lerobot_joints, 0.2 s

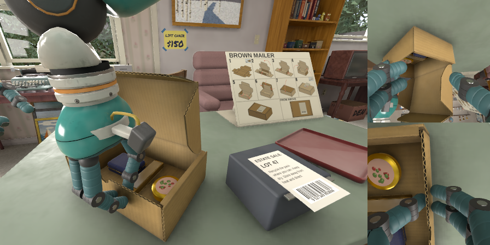R joints 118 29 -103 105 -89 65 144, 392 21 61, 5 -6 -100, -71 70 -8, 3, tips 0 -10 146, 12 10 147, -12 10 147. L joints 71 72 -53 84 -50 67 7, 533 209 152, -1 -74 -67, 99 -10 10, 52, tips 0 34 145, 12 -34 146, -12 -35 146. Torso joints 437. Base. Camera 193 -24 250, 89 -24 -39, -26 -97 0
{"right_j1.pos": 117.5, "right_j2.pos": 28.9, "right_j3.pos": -102.7, "right_j4.pos": 104.9, "right_j5.pos": -88.7, "right_j6.pos": 65.1, "right_j7.pos": 143.5, "right_grip.pos": 2, "right_thumb_x.pos": 0.0, "right_thumb_y.pos": -10.1, "right_thumb_z.pos": 145.7, "right_index_x.pos": 11.5, "right_index_y.pos": 10.2, "right_index_z.pos": 146.7, "right_middle_x.pos": -11.5, "right_middle_y.pos": 10.0, "right_middle_z.pos": 146.7, "left_j1.pos": 71.1, "left_j2.pos": 72.1, "left_j3.pos": -53.2, "left_j4.pos": 84.1, "left_j5.pos": -49.9, "left_j6.pos": 67.5, "left_j7.pos": 7.2, "left_grip.pos": 41, "left_thumb_x.pos": 0.0, "left_thumb_y.pos": 34.2, "left_thumb_z.pos": 144.7, "left_index_x.pos": 11.5, "left_index_y.pos": -34.4, "left_index_z.pos": 146.1, "left_middle_x.pos": -11.5, "left_middle_y.pos": -34.6, "left_middle_z.pos": 145.9, "t1.pos": 436.6, "forward.pos": 0.0, "left.pos": 0.0, "turn_left.pos": 0.0}

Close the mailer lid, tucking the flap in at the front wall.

{"right_j1.pos": 117.6, "right_j2.pos": 29.8, "right_j3.pos": -103.2, "right_j4.pos": 105.5, "right_j5.pos": -89.1, "right_j6.pos": 64.5, "right_j7.pos": 140.2, "right_grip.pos": 0, "right_thumb_x.pos": 0.0, "right_thumb_y.pos": -11.7, "right_thumb_z.pos": 145.7, "right_index_x.pos": 11.5, "right_index_y.pos": 6.6, "right_index_z.pos": 146.6, "right_middle_x.pos": -11.5, "right_middle_y.pos": 6.4, "right_middle_z.pos": 146.7, "left_j1.pos": 72.0, "left_j2.pos": 71.1, "left_j3.pos": -53.1, "left_j4.pos": 82.9, "left_j5.pos": -50.4, "left_j6.pos": 68.4, "left_j7.pos": 5.8, "left_grip.pos": 33, "left_thumb_x.pos": 0.0, "left_thumb_y.pos": 30.4, "left_thumb_z.pos": 144.8, "left_index_x.pos": 11.5, "left_index_y.pos": -30.5, "left_index_z.pos": 146.2, "left_middle_x.pos": -11.5, "left_middle_y.pos": -30.6, "left_middle_z.pos": 146.0, "t1.pos": 436.5, "forward.pos": -0.1, "left.pos": 0.0, "turn_left.pos": 0.0}
